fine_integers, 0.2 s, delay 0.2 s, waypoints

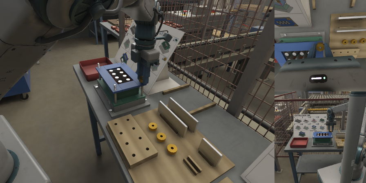R 567 -87 119, 0 0 -100, -33 -94 1, 27. Base. Camera 143 -404 427, 64 51 -57, 64 -76 3
56733,-8684,11862,30928,-5204,-46,2699,0,0,0

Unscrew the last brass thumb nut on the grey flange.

56685,-8600,11906,29158,-11569,-65,3384,13,3,-10
